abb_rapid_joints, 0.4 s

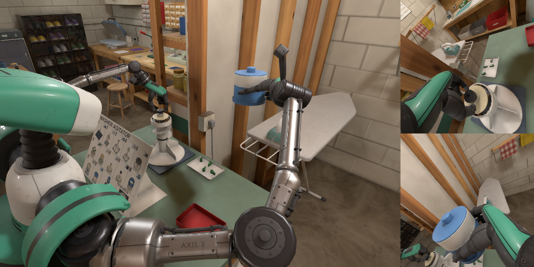R joints 104 53 -68 81 113 -49 56, 624 -152 484, 8 93 -37, 100 -9 -2, 91, tips 15 -11 123, 21 96 126, 4 95 126, -13 93 122, -28 94 107. L joints 122 59 -108 73 121 -67 -36, 588 329 271, -1 2 -100, -69 72 2, 23, tips 15 -20 124, 15 -74 126, 6 -43 74, -9 -40 64, -21 -39 59. Torso joints 255. Base. Camera -12 -541 738, 61 61 -50, 71 -71 0
T_ROB_R: MoveAbsJ [103.9,53.5,-68.2,80.7,113.1,-49.0,56.2], vmax, fine, tool0;
T_ROB_R: g_MoveTo 91.2;
T_ROB_R: Set_thumb [15.4,-10.8,123.5];
T_ROB_R: Set_index [20.5,95.7,126.2];
T_ROB_R: Set_middle [3.7,95.2,126.4];
T_ROB_R: Set_ring [-12.7,93.0,122.2];
T_ROB_R: Set_little [-27.8,94.1,107.3];
T_ROB_L: MoveAbsJ [121.6,58.9,-107.7,73.2,121.2,-67.4,-36.2], vmax, fine, tool0;
T_ROB_L: g_MoveTo 23.3;
T_ROB_L: Set_thumb [15.1,-20.1,124.0];
T_ROB_L: Set_index [15.4,-73.7,125.5];
T_ROB_L: Set_middle [6.2,-43.2,73.7];
T_ROB_L: Set_ring [-9.3,-39.5,63.8];
T_ROB_L: Set_little [-21.5,-39.2,58.6];
Set_torso [254.5];
Set_base [0.0,0.0,0.0];

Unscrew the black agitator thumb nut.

T_ROB_R: MoveAbsJ [104.0,53.7,-68.2,81.1,113.0,-48.9,56.5], vmax, fine, tool0;
T_ROB_R: g_MoveTo 76.2;
T_ROB_R: Set_thumb [14.4,24.2,127.5];
T_ROB_R: Set_index [19.9,75.9,127.3];
T_ROB_R: Set_middle [3.7,82.7,125.9];
T_ROB_R: Set_ring [-12.5,88.7,122.6];
T_ROB_R: Set_little [-27.8,94.9,107.4];
T_ROB_L: MoveAbsJ [112.4,46.1,-98.9,47.6,132.6,-90.5,-75.2], vmax, fine, tool0;
T_ROB_L: g_MoveTo 17.5;
T_ROB_L: Set_thumb [15.1,-25.5,125.0];
T_ROB_L: Set_index [15.3,-71.9,125.7];
T_ROB_L: Set_middle [6.6,-43.4,74.5];
T_ROB_L: Set_ring [-9.8,-40.0,65.2];
T_ROB_L: Set_little [-21.2,-38.9,60.1];
